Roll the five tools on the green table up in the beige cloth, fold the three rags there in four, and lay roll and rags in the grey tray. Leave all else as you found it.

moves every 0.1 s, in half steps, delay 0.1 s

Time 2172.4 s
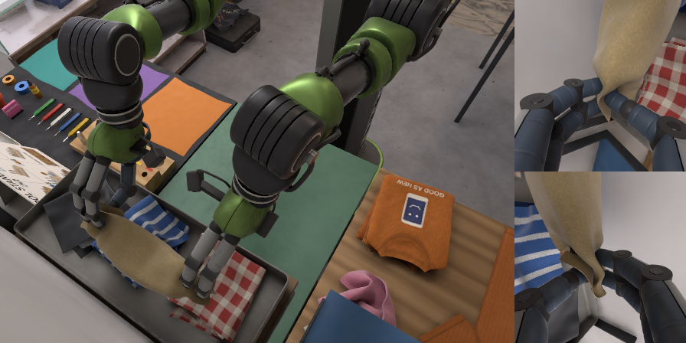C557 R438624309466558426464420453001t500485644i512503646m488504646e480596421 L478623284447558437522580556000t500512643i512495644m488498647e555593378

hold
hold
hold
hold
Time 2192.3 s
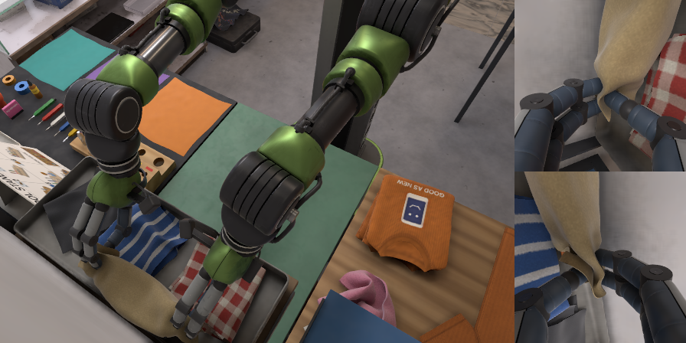C557 R433640299465555424466417456001t500485644i512503646m488504646e478595416 L473640275446553435519583552000t500512643i512495644m488498647e552589372

R506508515 L508506516
R506506512 L509506514
R506506512 L508504513
R506506509 L507504510
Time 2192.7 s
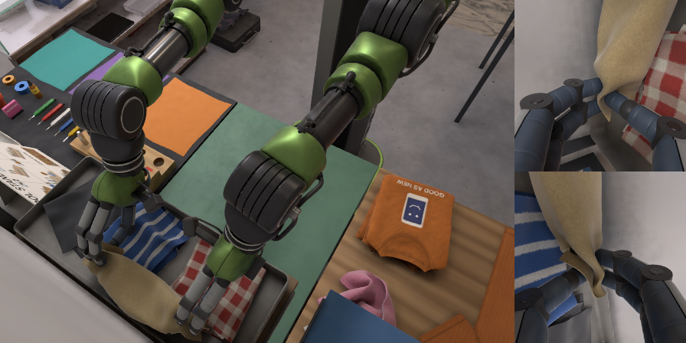C557 R434642301465555424466417456001t500485644i512503646m488504646e478598417 L474642276446553435519583552000t500512643i512495644m488498647e553594374

R506506509 L506504509501500498500
R504504508501500498500 L506506509
R504506508 L506506509
R504506508 L506506509503500500500
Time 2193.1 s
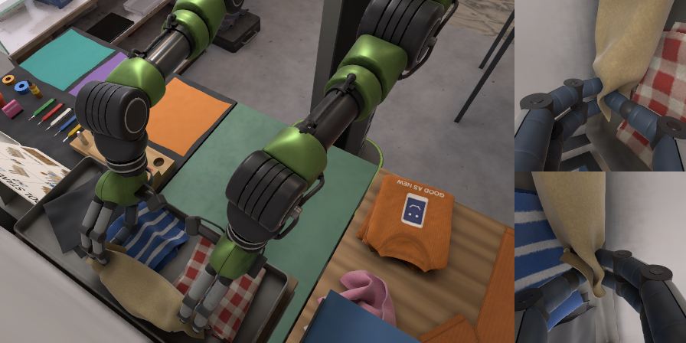C557 R435643302465555424465417455001t500485644i512503646m488504646e479599418 L474643277446554435520583552000t500512643i512495644m488498647e553595374

R504506508501500498500 L504504508
R502504507503500500500 L505504506504500498500
R502504507504500498500 L505504506
hold
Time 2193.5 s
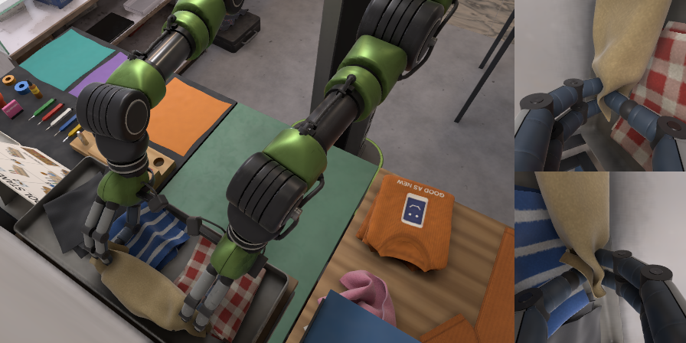C557 R435644302466556425465418455001t500485644i512503646m488504646e479600418 L475644278446555436520582554000t500512643i512495644m488498647e553594374

hold
hold
hold
hold
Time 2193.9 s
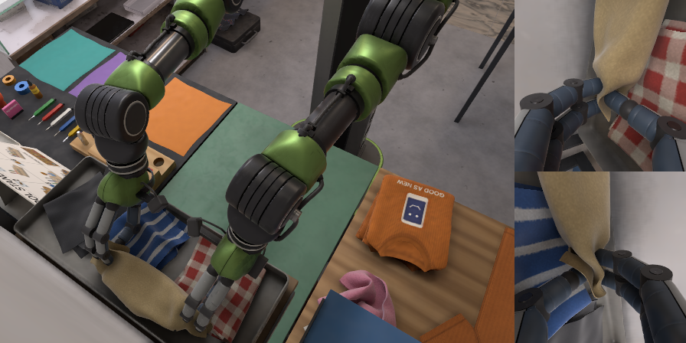C557 R435645302466558426464419454001t500485644i512503646m488504646e478599418 L475645278447556436521581554000t500512643i512495644m488498647e553594374

hold
hold
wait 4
Rt500513494i500489494m500490495 Lt500489496i500506497m500512494
R500496503t500506497i500499497m500499498 L502494504t500496498i500499499m500501497
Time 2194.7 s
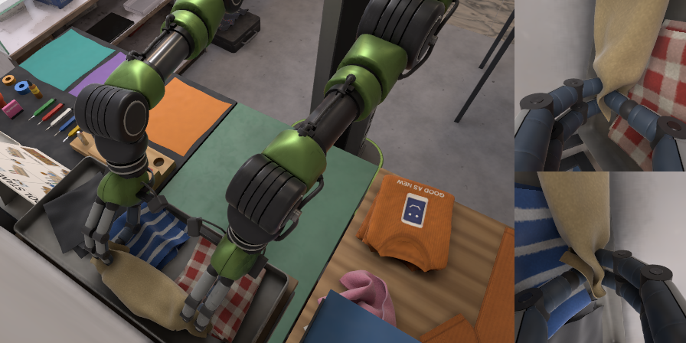C557 R435645302466558426464419454001t500485644i512503646m488504646e478599418 L475645278447556436521581554000t500512643i512495644m488498647e553593374

R500494503t500496500i500512499m500512500 L503494502t500506501i500489501m500487499
R499494502t500491502i500518501m500518501 L502494501t500511502i500484502m500480500
R500494503t500490502i500518501m500518501 L503494502t500512503i500485502m500480501
R500494503t500493502i500512501m500511501 L503494502t500507502i500491501m500488501
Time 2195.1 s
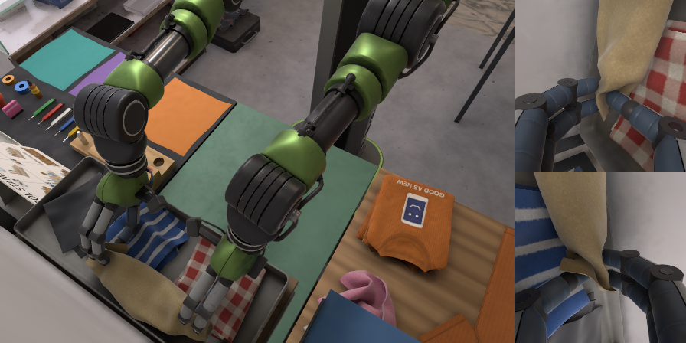C557 R434645302466558426464419454017t500481645i512515646m488515646e478598417 L474645277447556436521581554017t500519644i512484646m488486646e552592373

R500494503t500498500i500505500m500504500 L503494502
Ri500501500 L503494502
R499496502
R500496503 L502494504
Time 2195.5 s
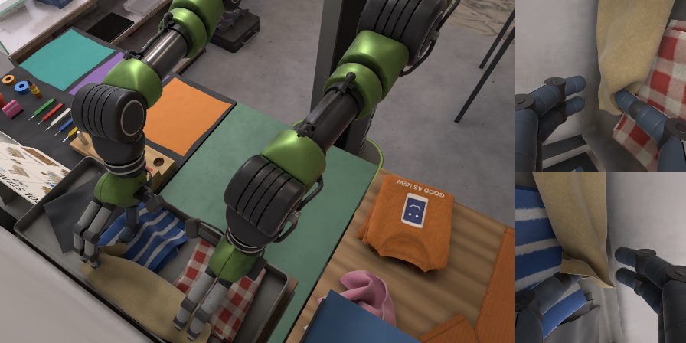C557 R434644302466558426464419454029t500477645i512523647m488522646e478597417 L474644277447556437521581554028t500523646i512478646m488478647e552590372

R500494503
L504494505
hold
hold
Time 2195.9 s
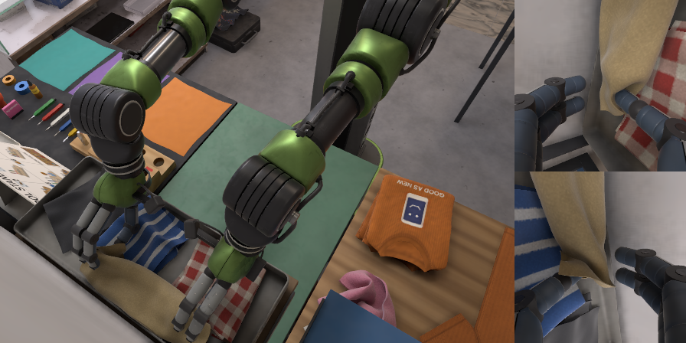C557 R434644301466558426464419454028t500477645i512523647m488522646e478596417 L474644276447556436521581554028t500523646i512478646m488478647e552590372

hold
hold
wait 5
R503496510 L507496510
R504496515 L510496513
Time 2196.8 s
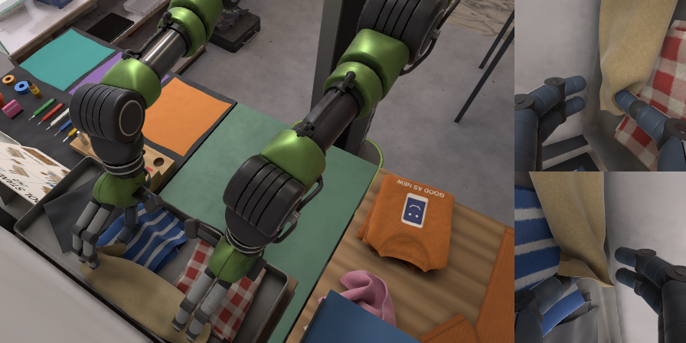C557 R434644302466558426464419454028t500477645i512523647m488522646e478596417 L474644276447556437521581554028t500523646i512478646m488478647e552590372

R504496518 L514494515
R506496519 L516494515
R504494518 L516492515
R504494518 L515494514
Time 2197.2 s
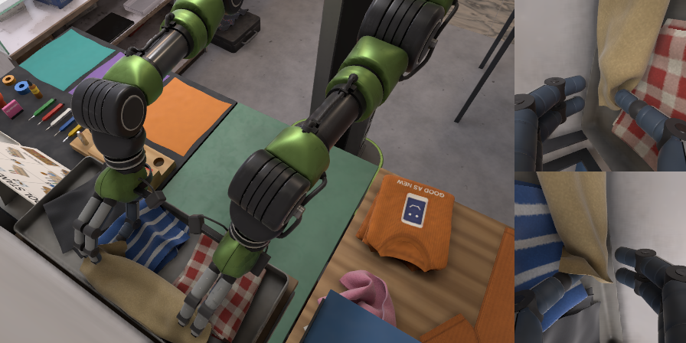C557 R434643304466557426464419454028t500477645i512523647m488522646e478601419 L476643278447556437521581554028t500523646i512478646m488478647e554597375

R504492518 L515492514
R504490518 L513492512
R503492520 L515492514
R503490520 L515490514
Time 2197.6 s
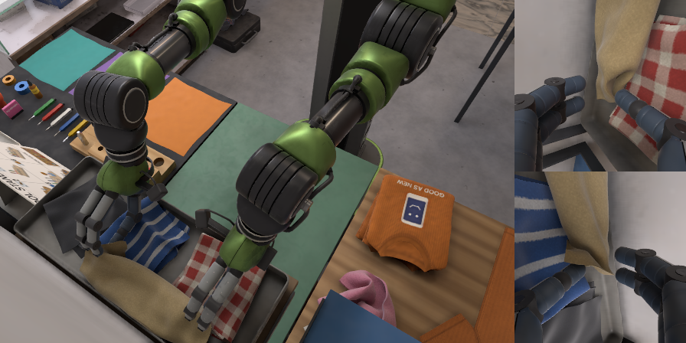C557 R435642306466558426464419454028t500477645i512523647m488522646e479604420 L478642280447556436521581554028t500523646i512478646m488478647e555601376

R504488521 L515488514
R504486521 L515486514
R503482520 L515482514
R503480520 L515480514
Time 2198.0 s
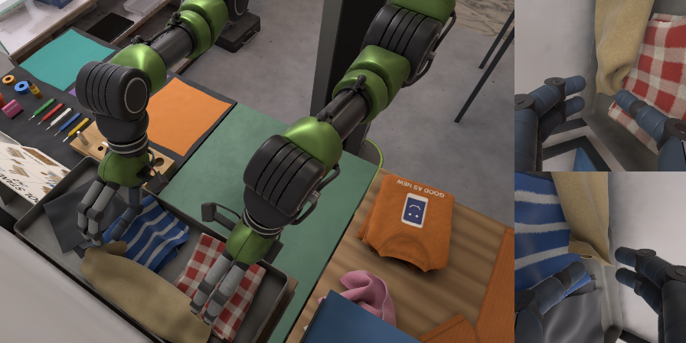C557 R435640310466558426464419454028t500477645i512523647m488522646e479608423 L481640282447556436521581554028t500523646i512478646m488478647e557605378

R504476521 L515476514
R504474521 L516472515
R504470521 L516470515
R506470522 L517470518
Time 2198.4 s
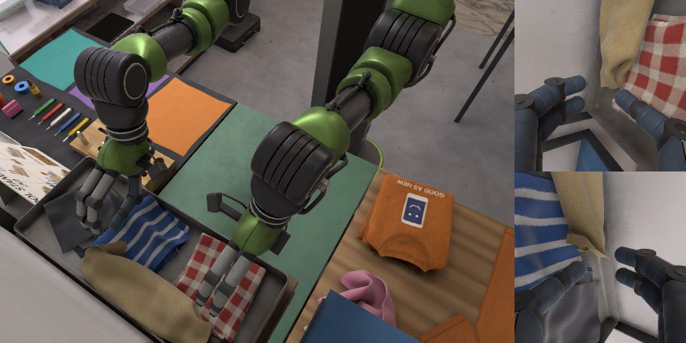C557 R436636313466557426464419454028t500477645i512523647m488522646e480610425 L483636284447556436521581554028t500523646i512478646m488478647e559608379

R507466523 L515466516
R507464523 L516462519
R509458524 L517460520
R511456526 L517458523
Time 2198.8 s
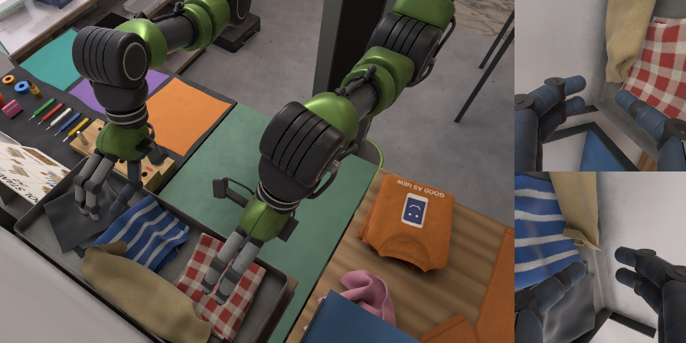C557 R437630317466557426464419454028t500477645i512523647m488522646e480612426 L486630287447556437521581554028t500523646i512478646m488478647e560611381

R512454527 L517454523
R512454527 L516452522
R508466519 L512466517
L507482510
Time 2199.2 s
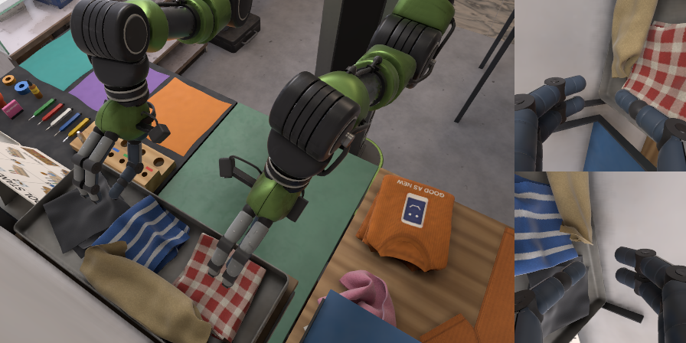C557 R439623321466557426464419454028t500477645i512523647m488522646e480613427 L488623290447556436521581554028t500523646i512478646m488478647e560612381

hold
R500498503
hold
hold
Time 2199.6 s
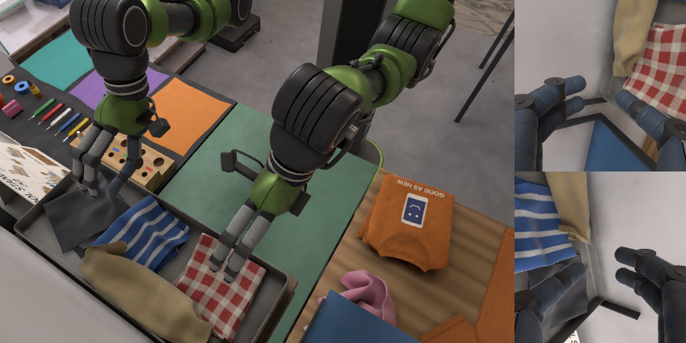C557 R438622321466558426464419454028t500477645i512523647m488522646e480613427 L489622291447556437521581554028t500523646i512478646m488478647e561612381

hold
L499498502
hold
L498498499
hold
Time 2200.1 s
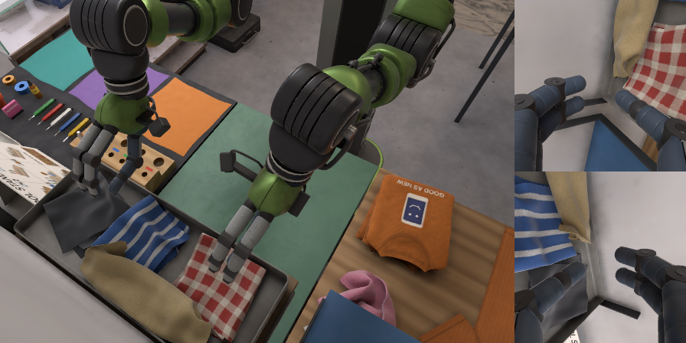C557 R439622321466558426464419454028t500477645i512523647m488522646e480613427 L488622290447556437521581554028t500523646i512478646m488478647e560612381

hold
hold
R506498519498498503500t500495500i500504500m500505500 L516498515496500499500t500504500i500496500m500496500
R507498538495498506500t500487500i500513500m500513500 L529498527493502500500t500513500i500487500m500488500
R510500553492496507500t500479500i500521500m500521500 L542500537490504500500t500521500i500480500m500480500
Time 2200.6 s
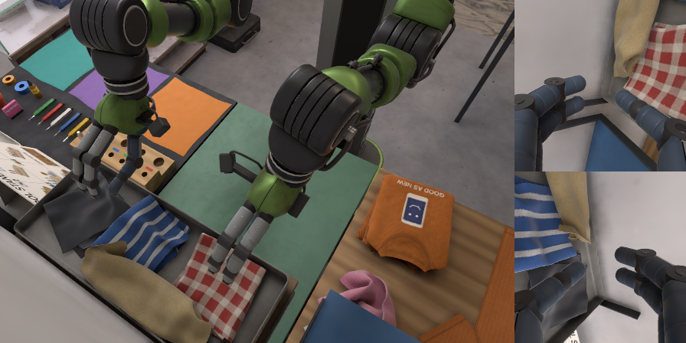C557 R439622322466557425465418454032t500475645i512524647m488524647e481616429 L489622291447555436521582553032t500525646i512476646m488476647e562614383

R511500556492496507500t500474500i500526500m500526500 L545500539489504502500t500526500i500474500m500474500
R513502555492496507500t500473500i500528500m500528500 L545502539487504500500t500527500i500472500m500472500
R512504554494496508500t500475500i500528499m500526500 L545504539488504499500t500527499i500474500m500471499
R512506554493496510500t500476500i500521500m500524500 L544506538488502499500t500522500i500476500m500478500
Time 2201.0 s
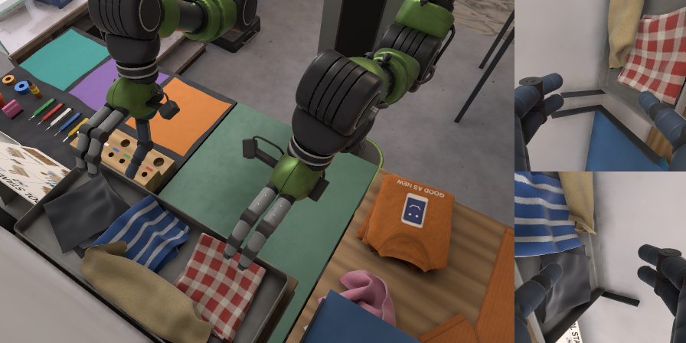C557 R441622331465552422470415457091t500445646i512554647m488554647e483624437 L497622297445551434522585547090t500555646i512447647m488447647e567623389

R512506554493496510500i500515499m500516499 L544506538488502499500t500514500i500483500m500485500
R512508557492496507500i500508499 L543506540487502500500t500509500m500492500
R514508558492496507500i500504500 L544506541490504500500
R514512558t500499500i500502500 L546510542
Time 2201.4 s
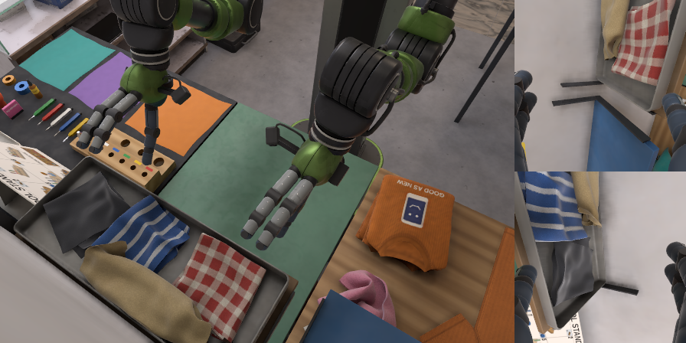C557 R442624340465547419475412460126t500425646i512573646m488573647e486632446 L504624304444546431523588540126t500574646i512426647m488427647e573631396

R515518559 L546516542497502500500
R515528559 L546528542
R517536560 L546538542
R517544560 L547546543
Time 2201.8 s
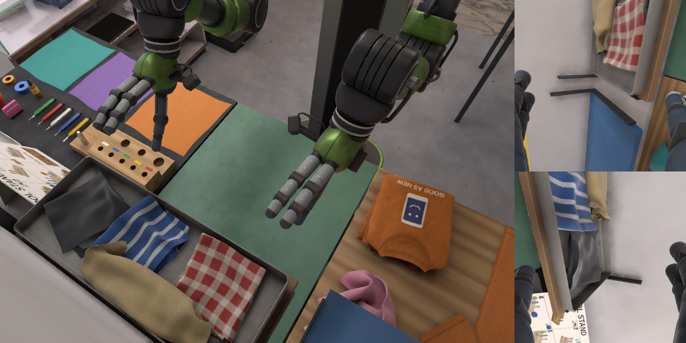C557 R445627350465545418477411461126t500425646i512574647m488573646e489638455 L512627311443545431524589538126t500575646i512426647m488426647e579637403

R517548560 L546548545
R517552558 L545550544
R516550555 L540550543
R517550553503500500500 L540550540501500498500
